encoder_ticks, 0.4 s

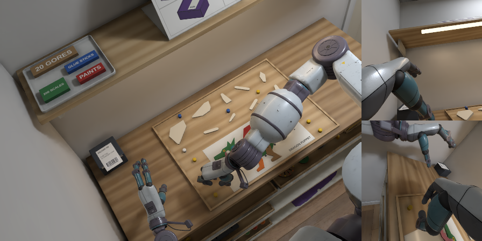R joints 89 30 -107 120 34 -58 68, 516 97 52, 1 0 -100, 76 65 0, 10, tips 24 36 133, 26 80 135, 8 54 93. L joints 5 32 0 112 -69 10 125, 661 269 171, 74 -54 -40, -52 -9 -85, 119, tips 22 14 152, 30 -130 154, 6 -130 154. Torso joints 555. Base. Camera 26 432 1402, 50 -27 -83, -65 -74 -16
3057,2388,831,3414,2436,1392,2826,10,24,36,133,26,80,135,8,54,93,2101,2415,2047,3324,1265,2167,3471,119,22,14,152,30,-130,154,6,-130,154,555,0,0,2048

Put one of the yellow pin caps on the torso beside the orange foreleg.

3055,2374,826,3403,2444,1426,2790,10,24,36,133,25,80,135,8,54,93,2101,2414,2047,3324,1265,2169,3470,119,22,14,152,30,-130,154,6,-130,154,555,0,0,2048
